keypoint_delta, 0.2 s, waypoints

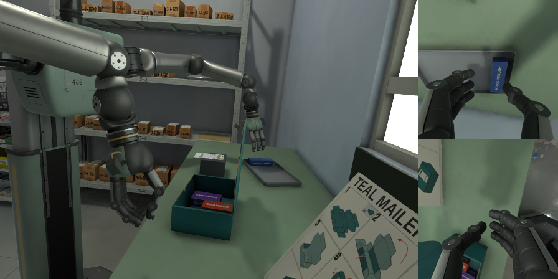R -115 278 482, 31 94 -15, -95 29 -12, 5, tips 0 -12 145, 23 11 146, 0 10 146, -23 10 147. L 254 304 1233, 23 97 1, -11 1 99, 52, tips 0 35 144, 23 -34 147, 0 -34 147, -23 -34 147. Base. Camera 1218, 2 23 97, 100 -7 0

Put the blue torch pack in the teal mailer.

R500500500504499500496501499t500500500i500500500m500500500r500500500 L522502534499500498502500507t500500500i500500500m500501500r500500500 B499499500
